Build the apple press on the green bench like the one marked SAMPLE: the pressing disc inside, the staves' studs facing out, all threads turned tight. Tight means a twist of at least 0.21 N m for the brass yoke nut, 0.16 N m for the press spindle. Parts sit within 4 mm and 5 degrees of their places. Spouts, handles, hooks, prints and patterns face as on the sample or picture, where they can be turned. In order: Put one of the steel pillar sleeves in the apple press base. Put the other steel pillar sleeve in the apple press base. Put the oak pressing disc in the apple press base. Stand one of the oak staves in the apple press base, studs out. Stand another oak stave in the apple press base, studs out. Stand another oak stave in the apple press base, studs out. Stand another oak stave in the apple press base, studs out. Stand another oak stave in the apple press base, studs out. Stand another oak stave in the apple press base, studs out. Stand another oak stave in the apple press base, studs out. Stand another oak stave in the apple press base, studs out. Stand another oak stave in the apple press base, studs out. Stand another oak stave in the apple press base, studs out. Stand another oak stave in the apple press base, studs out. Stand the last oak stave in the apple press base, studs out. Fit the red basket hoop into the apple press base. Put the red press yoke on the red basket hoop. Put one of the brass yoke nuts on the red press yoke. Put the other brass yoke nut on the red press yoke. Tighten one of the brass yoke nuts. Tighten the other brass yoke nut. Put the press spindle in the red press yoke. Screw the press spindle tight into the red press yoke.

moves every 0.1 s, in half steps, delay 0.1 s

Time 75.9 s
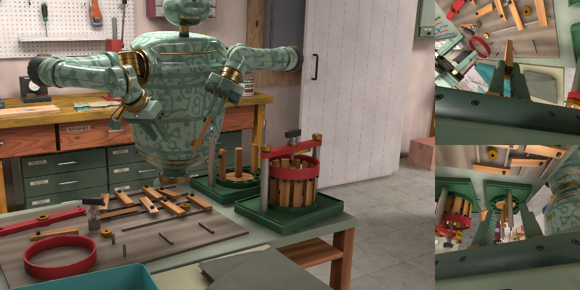C515 R458588579538583541415514551039e374540592 L498574591460581457591528469011e565536671

R454562521469454505500 L573514530480588444500
R454564521473452506500 L576522530483592447500
R454564521474452508500 L573530530484594449500
R454562521476452509500 L570534530487596452500
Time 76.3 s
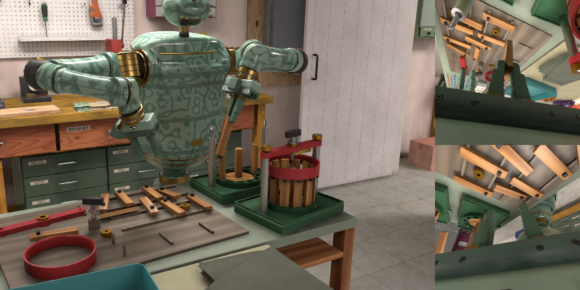C515 R449602583522592533403517516039e371542595 L513578597469590469556491418011e569540674

R453562523476450509500 L570532530490598454500
R453562523479450509500 L568532534493598460500
R454560521483450511500 L563530540495600463500
R457558519484452512500 L551528551498602466500
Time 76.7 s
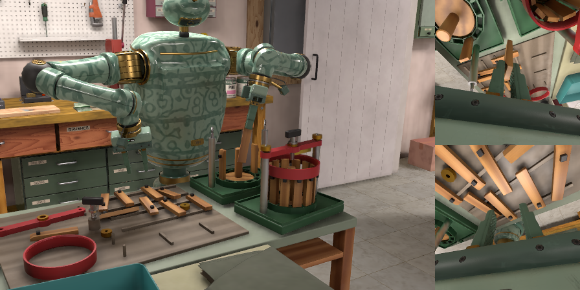C515 R438616587503598522404509474039e369545596 L528585605481597483475479405011e572544677

R459552517487456512500 L541524560501604469500
R467542515491464511500 L529520572502604473500
R477528511494474508500 L521516577506602478500
R487516507 L516522578509600480500
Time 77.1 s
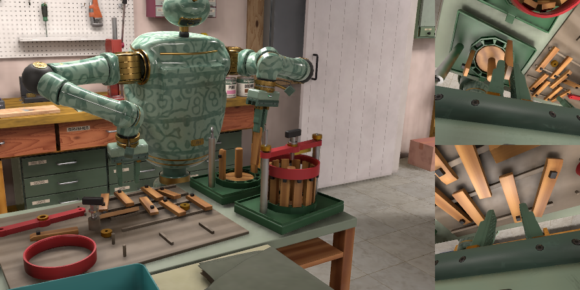C515 R432624590493598516412501453039e369546596 L534589618491599494420489441011e576548682

R496506504499496501500 L514528570510590485500
R499500501 L510538554510572490500
L507546540509550495500
R500498500500500500500 L502544523506528497500
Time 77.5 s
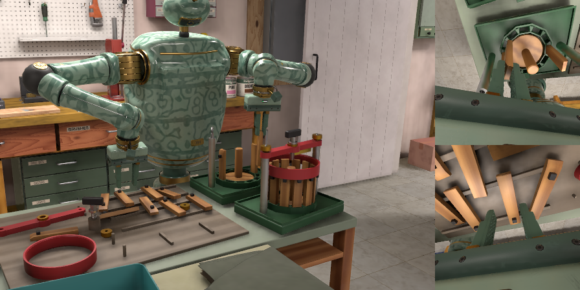C515 R431625590492599515413500451039e369546596 L536597630499600504401499489011e579554686

L501534510
L498518504501502499500
L499506501
hold
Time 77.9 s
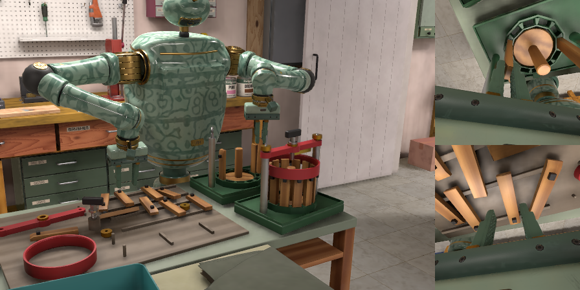C515 R431625590492599515413500451039e369546596 L536602631500600505400500494011e578557686

hold
R499506501 L499500501
R496514501503500500500 L497502503499500499500
R493524504504500502500 L497504506
R493532504506500503500 L497506506499500499500
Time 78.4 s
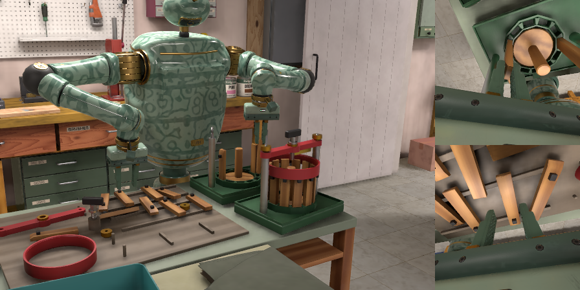C515 R431628590491598517413500451039e370546596 L536602631501600505400501494011e578557686

R493536507 L497508503
R493536507501500501500 L499512501
R494530506 L499514501
R496522504 L499518501
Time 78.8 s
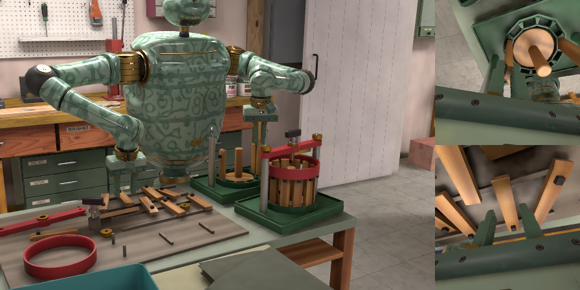C515 R429635591490598518413500451039e372548594 L535605632501600505400501494011e578559687

R498512504 L500520500
R500506503500500500461 L500520500
L500516500
R500500500 L499512501
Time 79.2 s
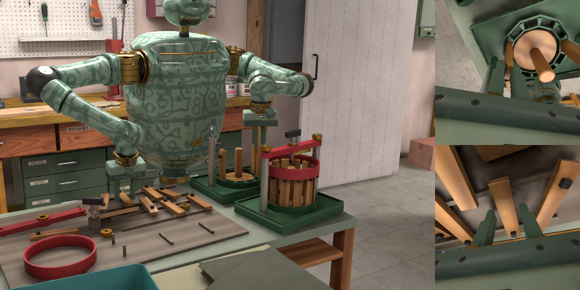C515 R429637592490598518413500451024e373548593 L535609632501600505400501494011e578562687

hold
hold
L500502500500500500500
hold
hold
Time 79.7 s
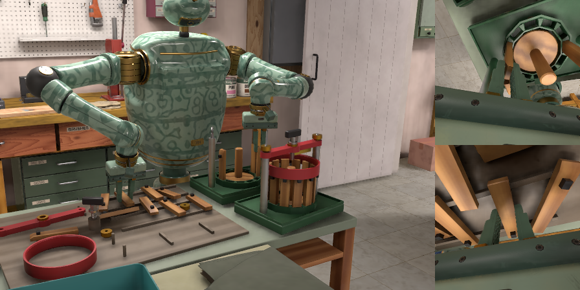C515 R429637592490598518413500451024e373548593 L535609632501600505400502494011e577562687

hold
L501502501500500500513
hold
hold
hold
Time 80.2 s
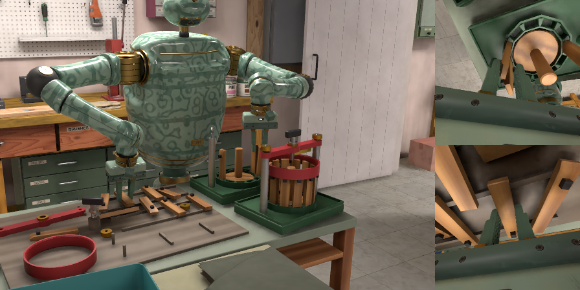C515 R429637592490598518413500451024e373548593 L535609632501600505400502494024e578563687

R500496500 L499494501
R503488497 L499482501500496500500e501494499
R510476496501504499500 L500464500496484501500
R517462492502508496500 L499444499494468503500
R527450488504516493500 L496432498493446507500
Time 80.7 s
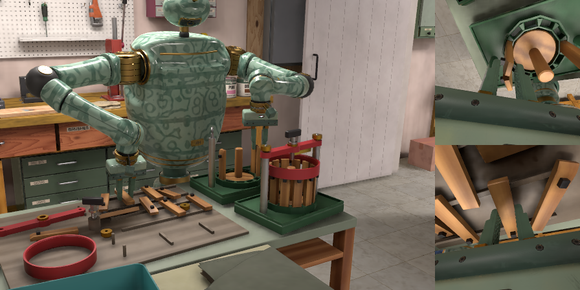C515 R431634591491598519412501453024e372547594 L535604632501600503401501486024e579558687

R537442487507528490500 L494426497491424511500
R543438487513540488500 L488432490491410517500
R547440486517546486500 L476442481492404521500
R550440486520550486500 L463456472495400524508
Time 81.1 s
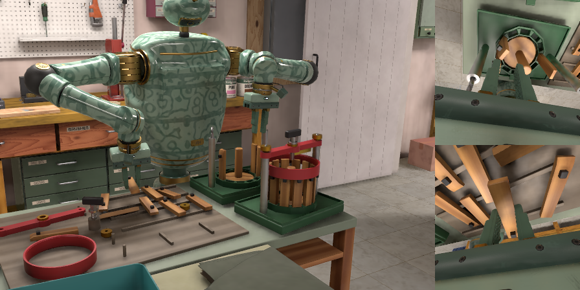C515 R438622588503596526404510474024e371546594 L533590630492599494423490436024e582546689

R553440486523550486500 L452468461498398527500
R553440486526548487500 L443476455501400530500e485484478
R551438484529548489500 L439478453503400533500e482488475
R550438486530548491500 L438480454506402536500
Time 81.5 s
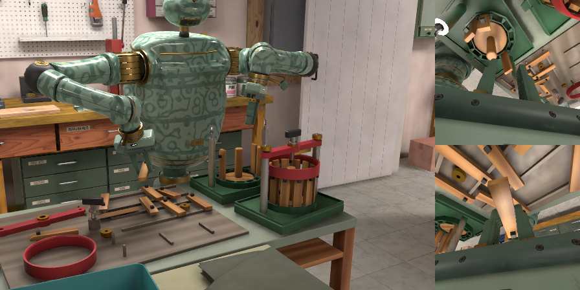C515 R449609585523589538403520512024e373544593 L523583622480597483488480403032e579541685

R550438486533546494500 L439480453509404538500
R550436486536544494500 L438478452512406541500
R550436486538542494500 L438480452514406544500
R547438486538540494500 L438478452517408547500
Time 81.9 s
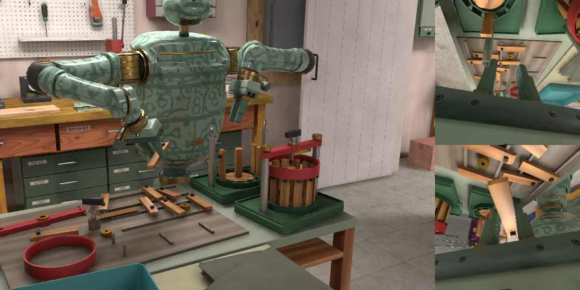C515 R460596582541577548413517547024e375543591 L510579612470591472557494418032e574538680

R546442487537536495500 L439478453520410550500
R539452488531528498500 L439478453521412551500
R528464492524520499500 L439478453524414554500
R517476495516512499500 L438478454527416557500
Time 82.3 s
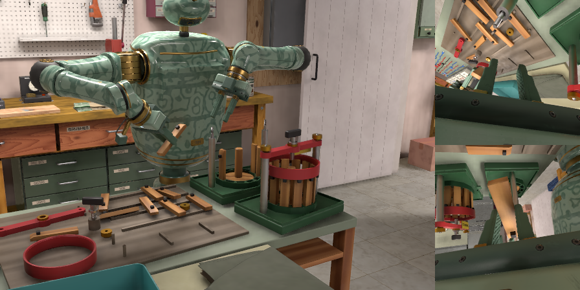C515 R469585579554563555427504568024e379543589 L497575601460583461591530470032e569535674

R507488499507506499500 L440478455528420559500
L442478456530426557500
R499498501501500499500 L449480460527436554500
L460486469522450543500
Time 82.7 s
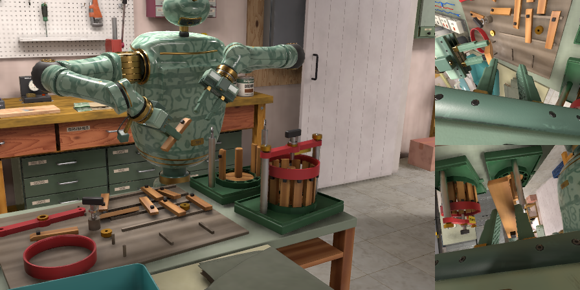C515 R470583579557560556430500571024e379543589 L484570591450572452566568533032e562533669

R500500500500500500500 L472492479516466532500
L485494490508482517500
L494496497503494509500
hold
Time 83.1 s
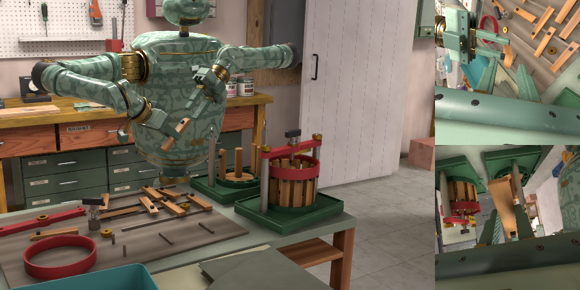C515 R470583579557560556430500571024e379543589 L480569588448568449549573548032e560533667

L501500501500500500500
hold
hold
L496504498499500501491
L493510496
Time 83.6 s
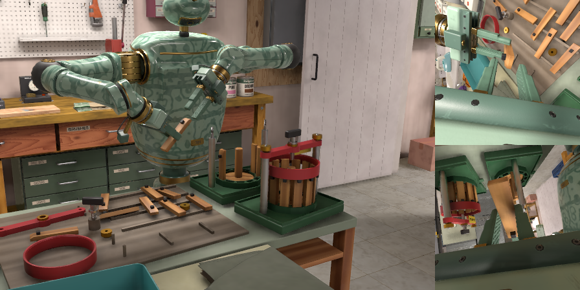C515 R470583579557560556430500571024e379543589 L480569588447568449548574547032e560534667

L490516493496500501500
L486520488494500503500
L485524487
L485522487499498501500
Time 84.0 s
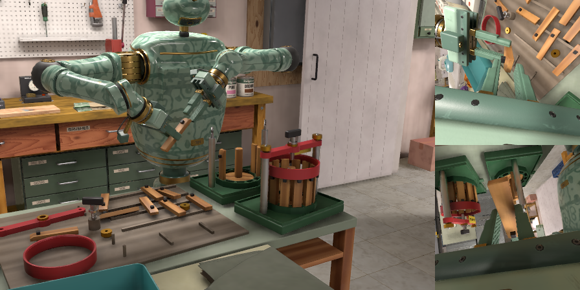C515 R470583579557560556430500571024e379543589 L478573586446566447547576546023e558538666

L488514490
L492508494499500501477
hold
hold
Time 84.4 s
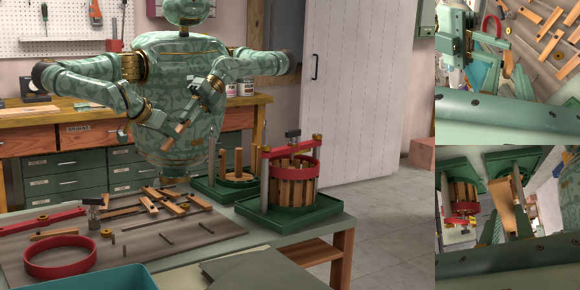C515 R470583578557561556430500571024e379543589 L476575584446565446546576545011e557539665

L497504500
R503494506501500499518
hold
hold
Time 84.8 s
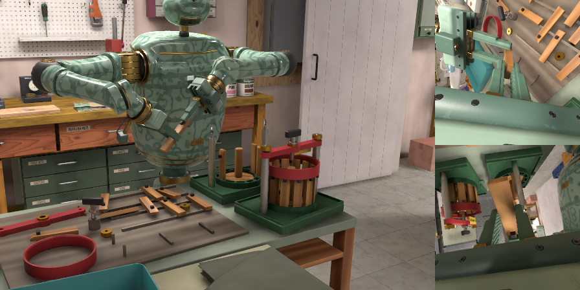C515 R470583579557560556430500571042e379543589 L476576584446565446546576545011e557540664

hold
R499498499 L501498501499500499500
R494494494 L506500506496508493500
R489490491 L511502509491516484500
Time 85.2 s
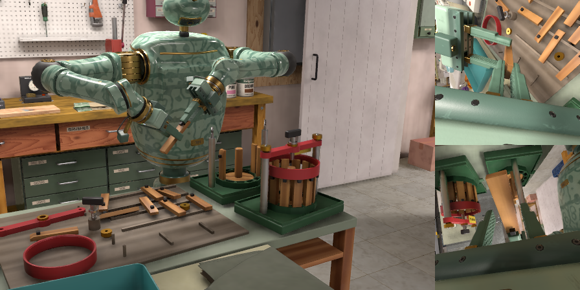C515 R469582578557560556430500571042e379543589 L477576584446566447551575542011e557539665

R479488487496498501500 L521504516481532468500
R468490486490496501500 L532508522473548454500
R456504489483490502500 L540510528469562444500
R449520496479486504497 L544514532466572438500
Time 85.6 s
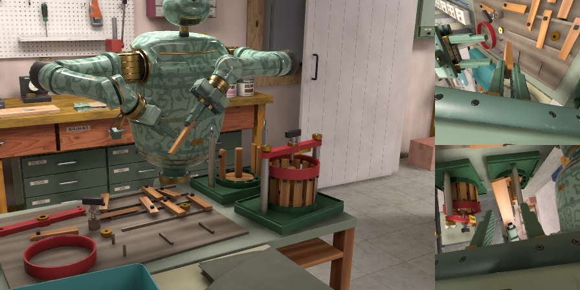C515 R464581575555564554428504569042e376542591 L482578588451572451578561511011e560539667

R445538503470482506500 L549514534465580437500
R443550510464478506500 L550514535466584438500
R443554513463474508500 L550514535468586440500
R442556514466474510500 L549514534470588443500
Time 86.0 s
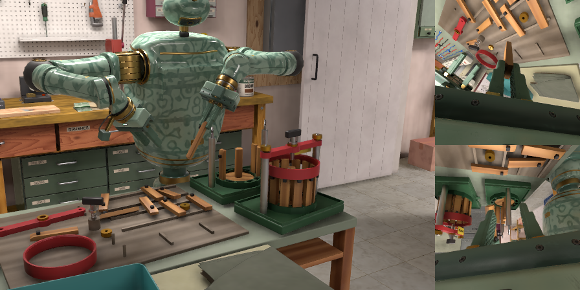C515 R452591577545578544418516555039e370543596 L493581595459581459584517449011e565540670

R440556513467474512500 L547514532475590444500
R440556513467472512500 L549514534476594446500
R440554513467470512500 L549512534479596449500
R440554513469470513500e474510533 L550512535480596453500
